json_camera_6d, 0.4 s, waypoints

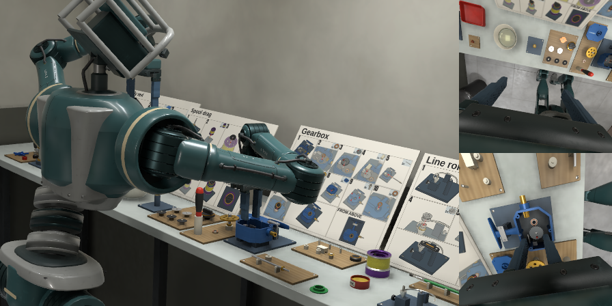R 54 159 1896, -5 98 20, -72 11 -68, 31. L -246 -148 2056, -5 98 20, 64 19 -74, 110. Base. Camera 1416, 5 -98 -20
{"right": {"position": [0.054, 0.159, 1.896], "rotation": [0.688, 0.181, -0.703, -0.724, 0.106, -0.682], "gripper": 0.031}, "left": {"position": [-0.246, -0.148, 2.056], "rotation": [0.763, -0.093, 0.639, 0.644, 0.186, -0.742], "gripper": 0.110}, "base": [0.000, 0.000, 0.000]}

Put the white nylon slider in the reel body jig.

{"right": {"position": [0.122, 0.153, 1.872], "rotation": [0.956, 0.107, -0.275, -0.290, 0.183, -0.939], "gripper": 0.033}, "left": {"position": [-0.246, -0.148, 2.056], "rotation": [0.763, -0.093, 0.639, 0.644, 0.187, -0.742], "gripper": 0.110}, "base": [0.000, 0.000, 0.000]}
